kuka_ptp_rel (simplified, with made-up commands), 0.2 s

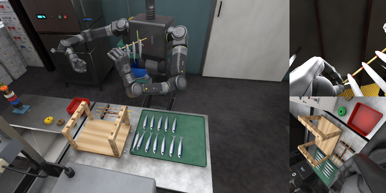R joints 49 70 -40 96 129 -70 90, 451 -255 309, -4 100 5, 38 6 -92, 16, tips 15 25 124, 15 69 125, 7 43 74, -10 40 66, -22 39 59. L joints 51 18 -36 77 -1 70 93, 442 24 467, -34 -91 22, -1 -23 -97, 0, tips 15 -41 124, 20 -54 125, 3 -54 124, -12 -53 122, -27 -51 110. Torso joints 380. Base. Camera 1038 568 876, -61 -40 -68, -49 87 -7

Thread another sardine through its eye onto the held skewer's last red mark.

R: PTP_REL {A1 -0.04, A2 0.04, A3 0.02, A4 -0.02, A5 0.06, A6 -0.01, A7 -0.07}
R: GRIP(16.3)
L: PTP_REL {A1 0.01, A2 -0.02, A3 -0.02, A4 0.03, A5 -0.02, A6 -0.05, A7 -0.01}
L: SET_middle({middle_x 0.6, middle_y -1.0, middle_z 1.0})
SET_base({forward 3.5, left -14.2, turn_left -0.16})
